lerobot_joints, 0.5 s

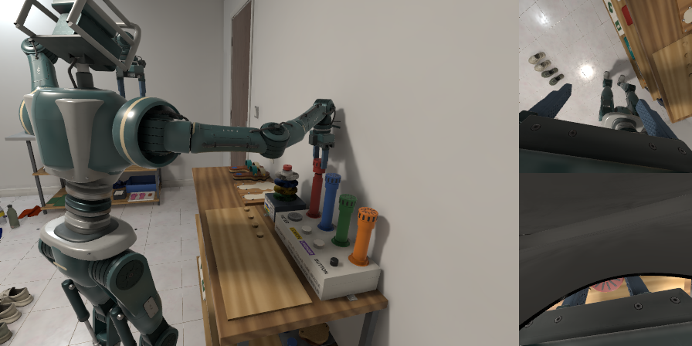R joints 81 52 -54 47 63 -104 36, 544 -544 301, 5 -5 -100, -73 -68 0, 52. L joints -24 135 58 105 135 -99 50, 353 221 504, 0 0 -100, 0 -100 0, 110. Torso joints 491. Base. Camera -439 -755 583, 86 40 -32, 44 -90 5
{"right_j1.pos": 81.5, "right_j2.pos": 51.9, "right_j3.pos": -53.6, "right_j4.pos": 47.0, "right_j5.pos": 62.6, "right_j6.pos": -104.2, "right_j7.pos": 35.9, "right_grip.pos": 47, "left_j1.pos": -24.3, "left_j2.pos": 134.5, "left_j3.pos": 58.0, "left_j4.pos": 105.0, "left_j5.pos": 135.5, "left_j6.pos": -98.9, "left_j7.pos": 50.2, "left_grip.pos": 100, "t1.pos": 490.9, "forward.pos": 0.0, "left.pos": 0.0, "turn_left.pos": 0.0}

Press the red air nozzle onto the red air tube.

{"right_j1.pos": 80.5, "right_j2.pos": 52.1, "right_j3.pos": -53.4, "right_j4.pos": 47.3, "right_j5.pos": 62.7, "right_j6.pos": -103.5, "right_j7.pos": 36.1, "right_grip.pos": 37, "left_j1.pos": -24.3, "left_j2.pos": 134.6, "left_j3.pos": 58.0, "left_j4.pos": 105.0, "left_j5.pos": 135.5, "left_j6.pos": -98.9, "left_j7.pos": 50.2, "left_grip.pos": 100, "t1.pos": 490.9, "forward.pos": 0.0, "left.pos": 0.0, "turn_left.pos": 0.0}
